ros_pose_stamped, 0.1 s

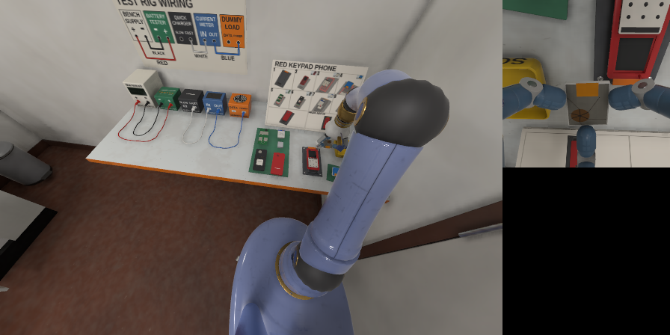R 531 -155 75, 21 -5 -98, 59 81 8, 38, tips 0 -28 133, 25 15 133, -21 12 131. Base. Camera 11 155 618, 57 3 -82, 5 -100 0
pose: {position: {x: 0.5308, y: -0.1547, z: 0.0752}, orientation: {x: 0.312, y: 0.944, z: 0.007, w: 0.107}}
gripper: {position: 0.0379}
thumb: {thumb_x: 0.0000, thumb_y: -0.0277, thumb_z: 0.1328}
index: {index_x: 0.0248, index_y: 0.0152, index_z: 0.1325}
middle: {middle_x: -0.0208, middle_y: 0.0121, middle_z: 0.1306}
base: {forward: 0.0000, left: 0.0000, turn_left: 0.000}

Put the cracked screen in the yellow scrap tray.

pose: {position: {x: 0.5422, y: -0.2019, z: 0.0781}, orientation: {x: 0.312, y: 0.938, z: 0.005, w: 0.154}}
gripper: {position: 0.0228}
thumb: {thumb_x: 0.0000, thumb_y: -0.0234, thumb_z: 0.1307}
index: {index_x: 0.0196, index_y: 0.0088, index_z: 0.1289}
middle: {middle_x: -0.0194, middle_y: 0.0112, middle_z: 0.1300}
